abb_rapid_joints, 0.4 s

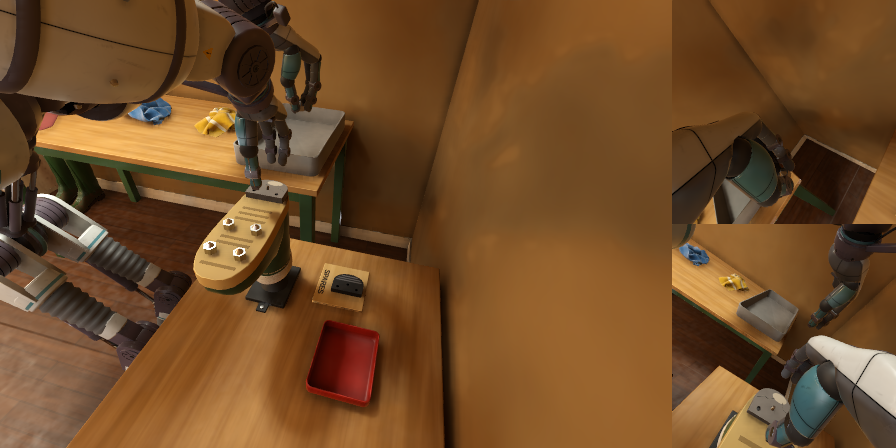R joints -11 135 50 126 133 -37 -27, 543 -44 329, -1 0 -100, 15 99 0, 76, tips 21 10 154, 30 106 155, 6 106 154. L joints 164 40 -112 127 93 -103 131, 582 158 388, 0 1 -100, -59 -81 -1, 7, tips 20 -42 153, 34 -67 154, 9 -71 154. Torso joints 387. Camera 699 -570 632, -2 77 -64, 100 6 5
T_ROB_R: MoveAbsJ [-11.0,135.3,50.1,125.6,133.5,-36.6,-27.3], vmax, fine, tool0;
T_ROB_R: g_MoveTo 76.1;
T_ROB_R: Set_thumb [21.4,9.8,153.6];
T_ROB_R: Set_index [29.8,106.2,154.6];
T_ROB_R: Set_middle [5.8,106.4,154.3];
T_ROB_L: MoveAbsJ [163.7,40.2,-111.7,127.4,92.8,-103.4,131.2], vmax, fine, tool0;
T_ROB_L: g_MoveTo 6.7;
T_ROB_L: Set_thumb [20.4,-42.0,152.6];
T_ROB_L: Set_index [33.7,-67.4,154.3];
T_ROB_L: Set_middle [8.6,-71.0,154.2];
Set_torso [387.5];

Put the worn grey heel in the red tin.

T_ROB_R: MoveAbsJ [-13.2,136.2,47.4,126.8,129.8,-32.1,-26.3], vmax, fine, tool0;
T_ROB_R: g_MoveTo 76.2;
T_ROB_R: Set_thumb [21.5,9.5,153.6];
T_ROB_R: Set_index [29.8,106.3,154.9];
T_ROB_R: Set_middle [5.9,106.1,154.4];
T_ROB_L: g_MoveTo 0.0;
T_ROB_L: Set_thumb [22.4,-57.1,147.9];
T_ROB_L: Set_index [32.4,-59.4,151.4];
T_ROB_L: Set_middle [8.2,-64.0,151.5];
